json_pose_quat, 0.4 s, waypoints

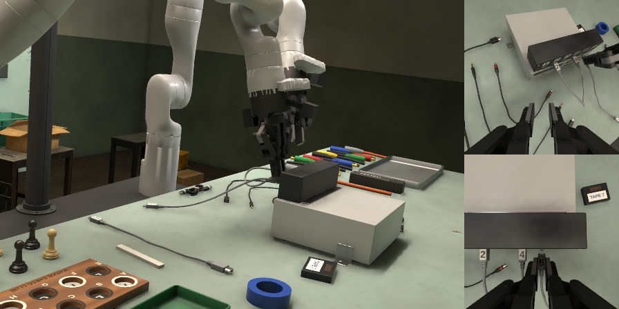R 493 72 125, 29 -2 -96, -7 -100 0, 9. L 454 257 169, 34 -40 -85, -47 -86 21, 21. Camera 853 -903 340, -42 89 -19, 89 44 11
{"right": {"position": [0.493, 0.072, 0.125], "rotation": [0.003, 0.989, -0.033, 0.145], "gripper": 0.009}, "left": {"position": [0.454, 0.257, 0.169], "rotation": [0.163, 0.939, -0.214, 0.217], "gripper": 0.021}}

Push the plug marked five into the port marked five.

{"right": {"position": [0.495, 0.072, 0.126], "rotation": [0.003, 0.995, -0.032, 0.098], "gripper": 0.000}}
